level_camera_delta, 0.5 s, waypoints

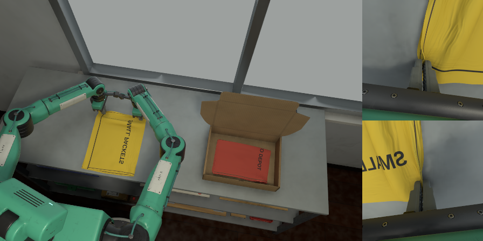R -210 1443 753, -3 99 -11, 15 11 98, 3. L -410 1443 790, -1 99 -11, -15 -11 -98, 4. Base. Camera 1457, 0 89 45, 100 0 0

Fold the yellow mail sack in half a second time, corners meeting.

R499485491508502498497 L497486491508502499502 B500500500
